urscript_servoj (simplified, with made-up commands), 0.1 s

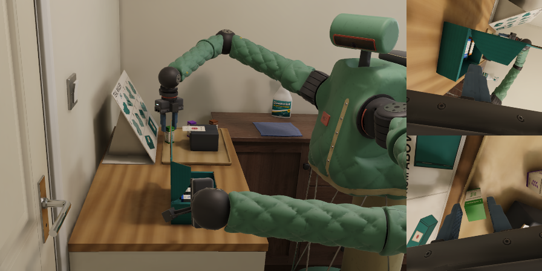R joints 120 60 -122 115 -79 79 -63, 688 -343 70, -1 0 -100, -92 -39 1, 42. L joints 76 68 -75 92 152 -73 9, 765 375 124, -8 -93 -37, -3 -37 93, 0. Torso joints 541. Camera 1033 1337 647, -27 -90 -33, -96 27 4
right: servoj([2.0985, 1.0520, -2.1357, 2.0140, -1.3831, 1.3762, -1.1010])
right: rq_move(158)
left: servoj([1.3296, 1.1906, -1.3153, 1.6127, 2.6452, -1.2787, 0.1532])
left: rq_move(255)
set_torso([0.541])

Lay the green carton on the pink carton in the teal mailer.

right: servoj([2.0918, 1.0542, -2.1293, 2.0150, -1.3867, 1.3779, -1.1000])
left: servoj([1.3305, 1.1910, -1.3150, 1.6131, 2.6455, -1.2792, 0.1543])
set_torso([0.540])
